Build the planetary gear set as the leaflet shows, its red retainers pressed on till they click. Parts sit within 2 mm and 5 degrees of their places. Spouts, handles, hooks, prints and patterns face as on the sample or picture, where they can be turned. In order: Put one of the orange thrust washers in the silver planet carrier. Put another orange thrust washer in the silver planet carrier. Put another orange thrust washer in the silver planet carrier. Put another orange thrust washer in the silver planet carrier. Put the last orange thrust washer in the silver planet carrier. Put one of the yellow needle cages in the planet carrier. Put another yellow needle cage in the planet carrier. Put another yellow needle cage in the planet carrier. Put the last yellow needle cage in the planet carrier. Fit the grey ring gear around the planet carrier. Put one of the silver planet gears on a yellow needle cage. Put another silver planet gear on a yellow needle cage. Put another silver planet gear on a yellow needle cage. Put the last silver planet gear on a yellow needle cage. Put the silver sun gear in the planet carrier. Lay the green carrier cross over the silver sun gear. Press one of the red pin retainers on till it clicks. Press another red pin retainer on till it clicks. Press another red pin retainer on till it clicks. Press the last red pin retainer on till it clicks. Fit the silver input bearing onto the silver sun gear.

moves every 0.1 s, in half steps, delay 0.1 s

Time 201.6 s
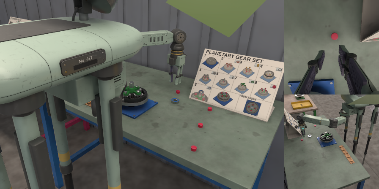C526 R548629560499600499574500433033e461574531

R524542515504498498500
R508528506
R502512501501500498500
R500504500
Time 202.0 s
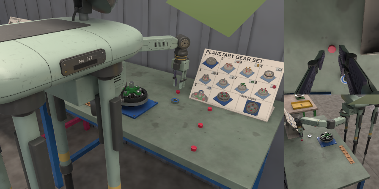C526 R553636563500600500575500434033e468578533

hold
hold
hold
R500510500
R500522500
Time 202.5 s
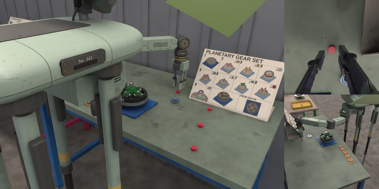C526 R553637563500600500575500434033e468579533

R500530500
R500530500
R500526500
R500520500
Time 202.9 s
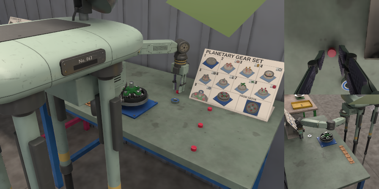C526 R553643563500600500575500434033e467581534

R500510500
R500504500
hold
R500500500500500500476
hold
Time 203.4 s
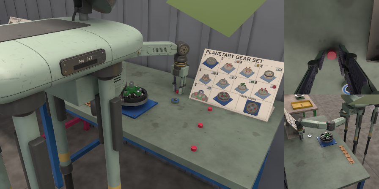C526 R553645563500600500575500434033e467582534

hold
hold
hold
hold
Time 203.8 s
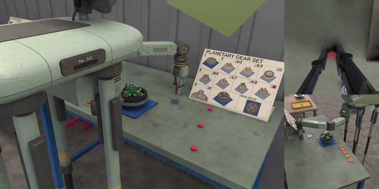C526 R553645563500600500575500434021e467582534

hold
hold
hold
hold
R498480499
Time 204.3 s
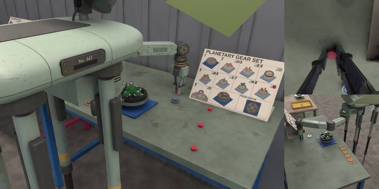C526 R553645563500600500575500434020e467582534

R491458495
R469440484500498500500
R445438472
R424442463499496502500
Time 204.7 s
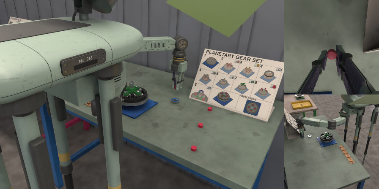C526 R549636561500600501575500434020e464578533

R414452457499496502500
R409458453497496500500
R406460451497496500500
R407464452e409484463
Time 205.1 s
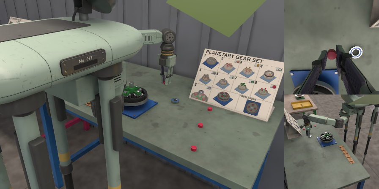C526 R530625552501600501577500436020e446571528

R406464453499498502500e411486457
R405466452499496502500e412490453
R403466451e411492444
R407472452497496500500
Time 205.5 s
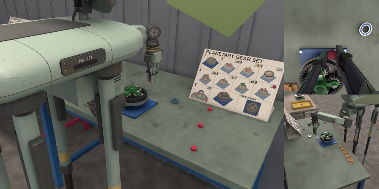C526 R510618542500600501579501438020e426567518

R414482457
R436502468
R463520479
R484524492
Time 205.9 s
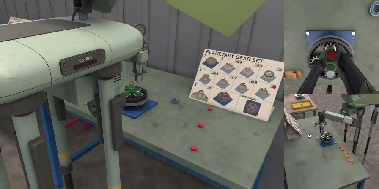C526 R495616533501600501579500439020e410568507

R496514499
R500508500
hold
R500502500
